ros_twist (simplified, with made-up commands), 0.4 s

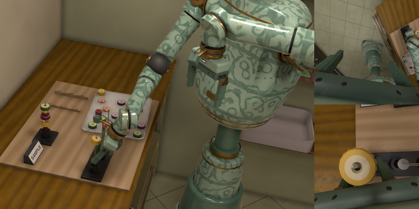R 520 -162 98, 40 -30 -87, -59 -81 0, 48. L 410 211 560, 0 0 -100, 0 -100 0, 110. Base. Camera 1271 1033 1254, -54 -64 -54, -80 58 12

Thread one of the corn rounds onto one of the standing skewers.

right_twist: {linear: {x: 0.001, y: -0.002, z: 0.131}, angular: {x: 0.00, y: 0.00, z: 0.00}}
right_gripper: {position: 0.048}
left_twist: {linear: {x: 0.000, y: 0.000, z: 0.000}, angular: {x: 0.00, y: 0.00, z: 0.00}}
left_gripper: {position: 0.110}
cmd_vel: {linear: {x: 0.000, y: 0.000}, angular: {z: 0.000}}
